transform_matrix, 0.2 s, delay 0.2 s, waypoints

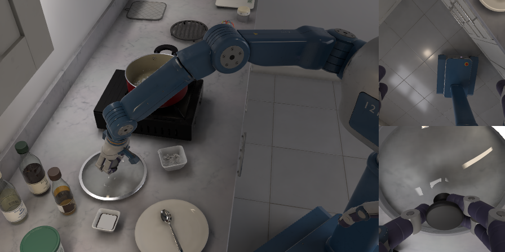R 688 -472 52, 10 -27 -96, 94 35 0, 21, tips 0 -21 144, 12 14 145, -12 22 146. L 548 225 445, 0 0 -100, 0 -100 0, 126, tips 0 75 145, 12 -74 147, -12 -74 147. Camera 912 268 935, -40 -59 -70, -83 56 0
right matrix: -0.330 0.939 0.100 0.688 0.898 0.345 -0.272 -0.472 -0.290 -0.001 -0.957 0.052; gripper: 0.021; thumb: 0.000 -0.021 0.144; index: 0.012 0.014 0.145; middle: -0.012 0.022 0.146
left matrix: 1.000 0.000 -0.003 0.548 0.000 -1.000 0.000 0.225 -0.003 0.000 -1.000 0.445; gripper: 0.126; thumb: 0.000 0.075 0.145; index: 0.012 -0.074 0.147; middle: -0.012 -0.074 0.147

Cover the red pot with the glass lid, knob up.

right matrix: -0.330 0.938 0.102 0.689 0.898 0.346 -0.273 -0.472 -0.292 0.002 -0.956 0.062; gripper: 0.007; thumb: 0.000 -0.003 0.137; index: 0.012 0.001 0.140; middle: -0.012 0.006 0.141
left matrix: 1.000 0.000 -0.001 0.548 0.000 -1.000 0.000 0.225 -0.001 0.000 -1.000 0.445
